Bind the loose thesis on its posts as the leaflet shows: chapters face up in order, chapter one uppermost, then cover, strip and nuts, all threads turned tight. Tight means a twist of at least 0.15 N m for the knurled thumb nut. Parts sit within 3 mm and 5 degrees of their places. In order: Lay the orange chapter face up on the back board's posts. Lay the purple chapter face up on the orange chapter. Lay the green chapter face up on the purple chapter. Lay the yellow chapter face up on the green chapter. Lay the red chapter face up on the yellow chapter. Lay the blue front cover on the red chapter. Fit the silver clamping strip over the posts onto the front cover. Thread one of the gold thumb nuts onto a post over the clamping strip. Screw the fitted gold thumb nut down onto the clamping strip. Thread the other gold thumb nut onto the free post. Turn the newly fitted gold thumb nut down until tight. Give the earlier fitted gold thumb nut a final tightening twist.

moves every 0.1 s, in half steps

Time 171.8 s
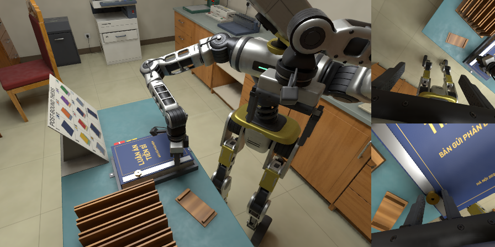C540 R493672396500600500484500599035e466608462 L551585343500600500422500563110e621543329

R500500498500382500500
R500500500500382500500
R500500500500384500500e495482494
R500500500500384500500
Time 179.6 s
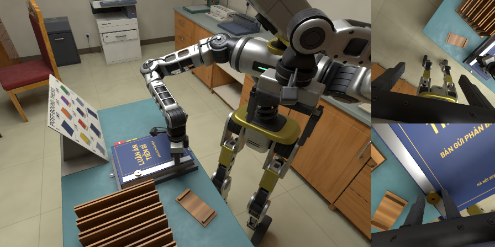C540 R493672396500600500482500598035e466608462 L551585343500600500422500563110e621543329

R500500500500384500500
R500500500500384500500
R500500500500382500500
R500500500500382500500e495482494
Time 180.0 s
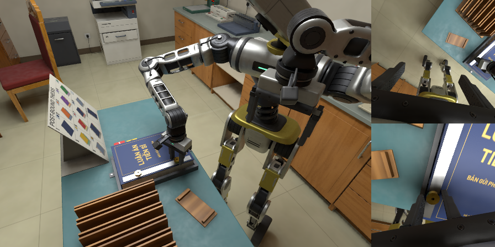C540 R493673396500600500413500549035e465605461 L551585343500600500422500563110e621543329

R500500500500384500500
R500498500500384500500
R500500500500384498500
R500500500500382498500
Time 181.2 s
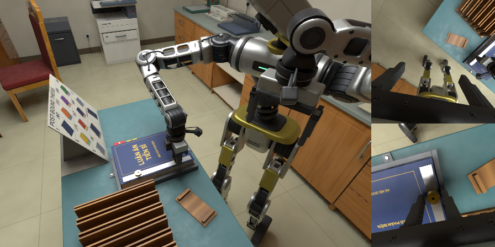C540 R493673396500600500550500413035e463597458 L551585343500600500422500563110e621543329

R500500500500382500500
R500498500500384500500
R500500500500410500500
R500500500500456500500
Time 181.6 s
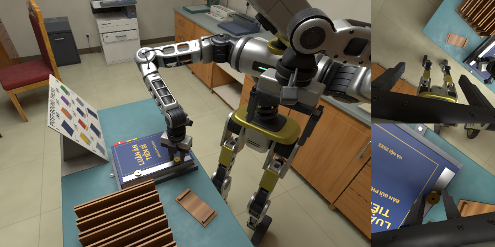C540 R493672396500600500595500469035e463594457 L551585343500600500422500563110e621543329

R500500500500488500500
hold
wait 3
R500502500
hold
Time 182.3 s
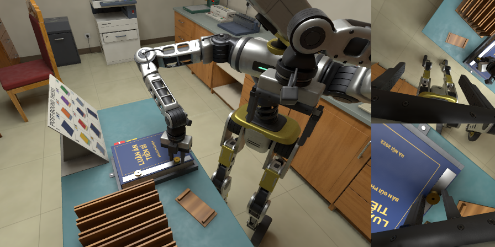C540 R493673396500600500596500470035e463594457 L551585343500600500422500563110e621543329

hold
hold
R500500500500500500465
hold
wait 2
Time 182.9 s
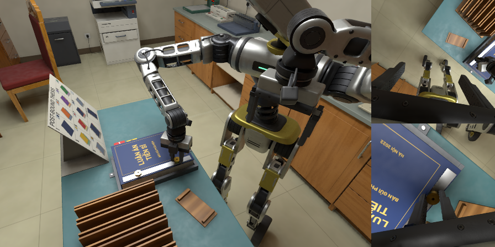C540 R493673396500600500596500470025e463594457 L551585343500600500422500563110e621543329

R500500500500526500500
R500500500500572500500
R500500500500606500500
R500500500500616500500e502510504
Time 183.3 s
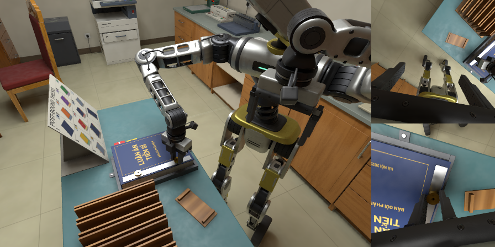C540 R493673396500600500572500431025e463595458 L551585343500600500422500563110e621543329

R500500500500616500500
R500500500500616500500
R500500500500618500500
R500500500500618500500e502508502
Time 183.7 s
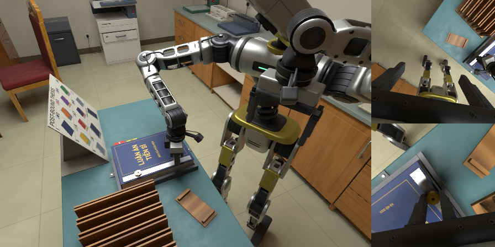C540 R493673396500600500494500400025e463598459 L551585343500600500422500563110e621543329

R500500500500618500500
R500500500500618500500
R500500500500616500500
R500500500502616500500
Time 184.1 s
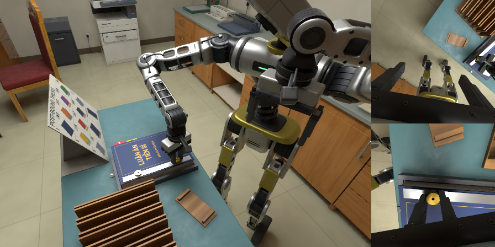C540 R493673396500600500420500440025e464601460 L551585343500600500422500563110e621543329

R500500500502618500500
R500500500500618500500e502508504
R500500500500618500500
R500500500500618500500
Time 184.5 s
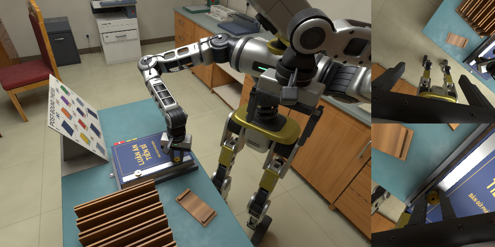C540 R493673396500600500403500524025e465603461 L551585343500600500422500563110e621543329

R500500500500616500500
R500500500500616500500
R500500500500618500500
R500500500500618500500e504510502
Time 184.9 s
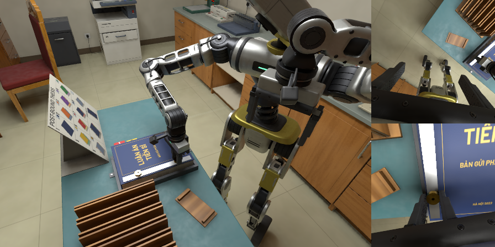C540 R493673396500600500456500590025e466607462 L551585343500600500422500563110e621543329

R500500500500616500500
R500498500500616500500
R500498500502618500500
R500498500502618500500
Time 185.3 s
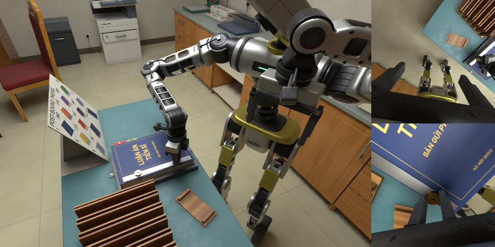C540 R493673396500600500540500592025e467610463 L551585343500600500422500563110e621543329

R500498500500592500500
R500498500500544500500
hold
R500498500500502500500
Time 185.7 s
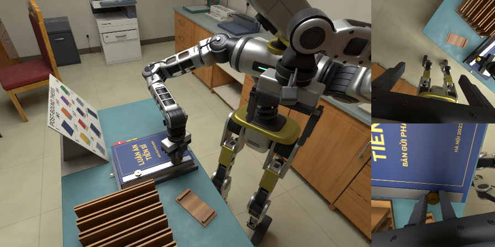C540 R493673396500600500574500568025e468612463 L551585343500600500422500563110e621543329

hold
hold
R500498500500500500510
hold
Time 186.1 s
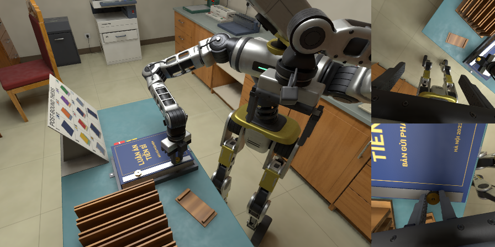C540 R493673396500600500574500567033e468612463 L551585343500600500422500563110e621543329

hold
hold
R500502500500472500500e496490498
R500502500500426500500
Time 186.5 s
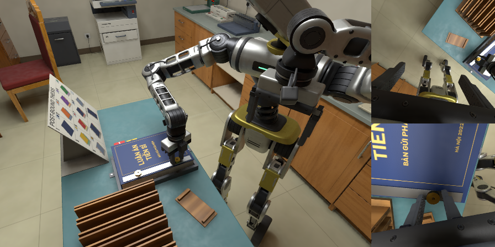C540 R493673396500600500569500573035e467611463 L551585343500600500422500563110e621543329

R500500500500396500500
R500500502500386500500
R500500500500382500500
R500500500500382500500
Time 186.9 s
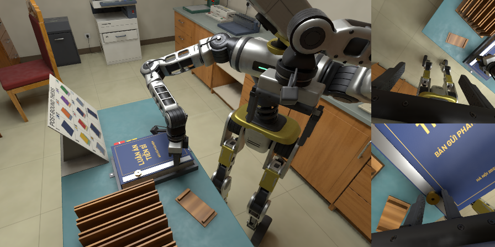C540 R493673396500600500494500600035e466608462 L551585343500600500422500563110e621543329

R500500500500384500500e493480493
R500500500500384500500
R500498500500382500500
R500500500500382500500
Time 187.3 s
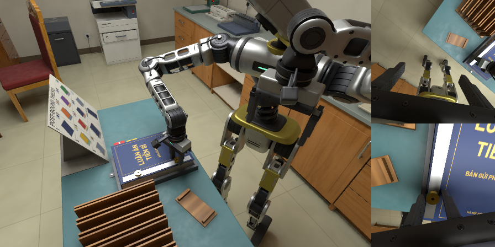C540 R493673396500600500420500559035e465605461 L551585343500600500422500563110e621543329

R500500500500384500500
R500500500500384500500
R500500500500382498500e494480496
R500500500500382498500
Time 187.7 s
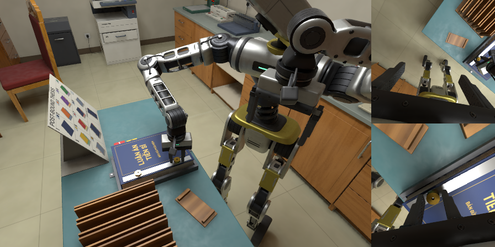C540 R493673396500600500403500476035e464602460 L551585343500600500422500563110e621543329

R500500500500384500500
R500500500500384500500
R500498500500382500500
R500500500500382500500
